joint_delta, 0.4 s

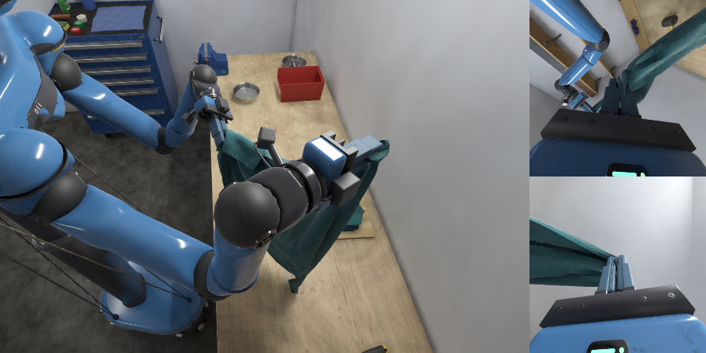R joints 43 70 103 57 -95 79, 607 -447 1656, 95 26 -15, 11 13 98, 7. L joints -19 33 121 71 -93 19, 450 -132 1406, -5 -98 -20, 71 10 -69, 8. Torso joints 804. Base. Camera 347 -662 1991, 23 54 -81, 93 -36 3

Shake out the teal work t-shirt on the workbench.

R481513506412463656499 L498555533530456659498 B500500500
